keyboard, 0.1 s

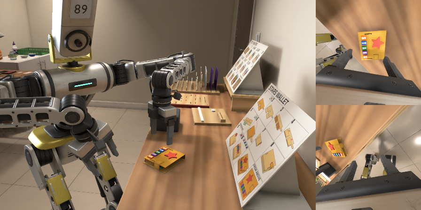R -150 409 668, 27 91 32, -59 42 -69, 70. L 17 407 845, 0 100 0, 55 0 -84, 92. Base. Camera 505, 0 32 95, 100 -1 0

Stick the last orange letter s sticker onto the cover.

L> d8 r11 w4 e4 z18
